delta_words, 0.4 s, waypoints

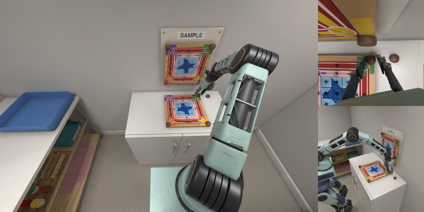R 329 661 675, -8 96 26, 96 0 28, 44. Base. Camera 1509, 0 77 63, 100 0 0

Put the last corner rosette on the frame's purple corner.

R right 26 up 24 away 2 tipnear 1 cw 3 tipright 1 open 8
